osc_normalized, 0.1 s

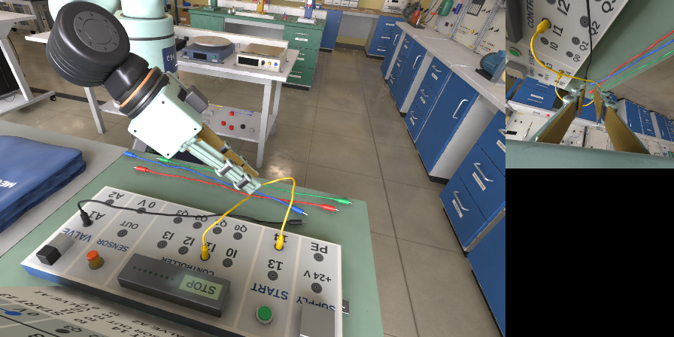R 718 -756 933, 65 27 -72, -41 91 -4, 23. Camera 808 -1166 1279, -15 78 -61, 97 25 8

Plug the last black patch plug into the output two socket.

[0.026, -0.014, -0.058, 0.046, -0.046, -0.023, 0.73]
